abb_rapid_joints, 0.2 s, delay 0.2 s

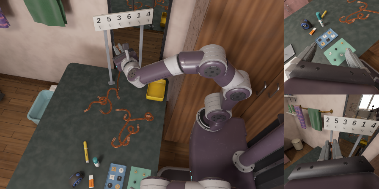R joints 2 -5 42 89 80 -58 111, 518 -394 510, 48 -86 -19, -82 -52 25, 12. L joints 1 37 48 126 -27 -77 138, 352 95 132, 64 -43 -64, -73 -61 -32, 94. Torso joints 777. Camera 377 301 1181, 1 -56 -83, -100 -9 4
T_ROB_R: MoveAbsJ [2.3,-5.0,41.8,89.1,79.7,-58.2,111.4], vmax, fine, tool0;
T_ROB_R: g_MoveTo 12.1;
T_ROB_L: MoveAbsJ [1.4,37.3,48.0,125.7,-27.5,-77.1,137.9], vmax, fine, tool0;
T_ROB_L: g_MoveTo 94.0;
Set_torso [776.7];

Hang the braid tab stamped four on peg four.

T_ROB_R: MoveAbsJ [3.1,-3.0,41.7,86.1,77.9,-61.0,112.8], vmax, fine, tool0;
T_ROB_R: g_MoveTo 0.2;
